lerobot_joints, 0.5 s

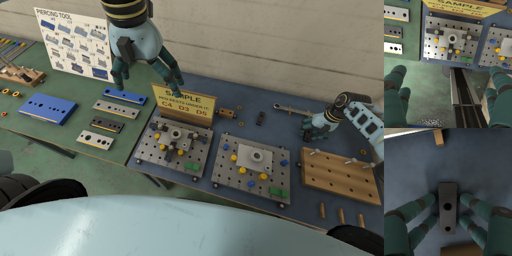R joints 56 46 -71 42 -101 69 -78, 526 -476 15, 0 0 -100, -32 -95 0, 34, tips 19 -25 131, 19 25 131, -19 25 131, -19 -25 131. L joints 116 48 -87 119 116 -100 164, 362 142 396, 0 0 -100, 0 -100 0, 112, tips 19 66 131, 19 -66 131, -19 -66 131, -19 66 131. Torso joints 832. Base. Camera 119 9 654, 48 7 -87, 15 -99 0
{"right_j1.pos": 55.9, "right_j2.pos": 46.4, "right_j3.pos": -70.6, "right_j4.pos": 41.8, "right_j5.pos": -100.7, "right_j6.pos": 68.8, "right_j7.pos": -77.8, "right_grip.pos": 30, "right_thumb_x.pos": 18.5, "right_thumb_y.pos": -25.4, "right_thumb_z.pos": 130.8, "right_index_x.pos": 18.6, "right_index_y.pos": 24.5, "right_index_z.pos": 130.7, "right_middle_x.pos": -18.6, "right_middle_y.pos": 25.0, "right_middle_z.pos": 130.8, "right_ring_x.pos": -18.6, "right_ring_y.pos": -25.2, "right_ring_z.pos": 131.1, "left_j1.pos": 115.7, "left_j2.pos": 48.1, "left_j3.pos": -86.9, "left_j4.pos": 119.3, "left_j5.pos": 116.2, "left_j6.pos": -100.4, "left_j7.pos": 164.2, "left_grip.pos": 100, "left_thumb_x.pos": 18.6, "left_thumb_y.pos": 66.1, "left_thumb_z.pos": 131.0, "left_index_x.pos": 18.6, "left_index_y.pos": -66.1, "left_index_z.pos": 131.0, "left_middle_x.pos": -18.6, "left_middle_y.pos": -66.1, "left_middle_z.pos": 131.0, "left_ring_x.pos": -18.6, "left_ring_y.pos": 66.1, "left_ring_z.pos": 131.0, "t1.pos": 831.5, "forward.pos": 0.0, "left.pos": 0.0, "turn_left.pos": 0.0}

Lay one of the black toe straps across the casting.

{"right_j1.pos": 55.8, "right_j2.pos": 46.4, "right_j3.pos": -70.7, "right_j4.pos": 41.8, "right_j5.pos": -100.8, "right_j6.pos": 68.7, "right_j7.pos": -77.7, "right_grip.pos": 0, "right_thumb_x.pos": 18.5, "right_thumb_y.pos": -5.4, "right_thumb_z.pos": 124.8, "right_index_x.pos": 18.6, "right_index_y.pos": -3.8, "right_index_z.pos": 120.7, "right_middle_x.pos": -18.6, "right_middle_y.pos": -3.6, "right_middle_z.pos": 120.8, "right_ring_x.pos": -18.6, "right_ring_y.pos": 3.9, "right_ring_z.pos": 120.2, "left_j1.pos": 115.7, "left_j2.pos": 48.1, "left_j3.pos": -86.9, "left_j4.pos": 119.3, "left_j5.pos": 116.2, "left_j6.pos": -100.4, "left_j7.pos": 164.2, "left_grip.pos": 100, "left_thumb_x.pos": 18.6, "left_thumb_y.pos": 66.1, "left_thumb_z.pos": 131.0, "left_index_x.pos": 18.6, "left_index_y.pos": -66.1, "left_index_z.pos": 131.0, "left_middle_x.pos": -18.6, "left_middle_y.pos": -66.1, "left_middle_z.pos": 131.0, "left_ring_x.pos": -18.6, "left_ring_y.pos": 66.1, "left_ring_z.pos": 131.0, "t1.pos": 831.4, "forward.pos": 0.0, "left.pos": 0.1, "turn_left.pos": 0.0}
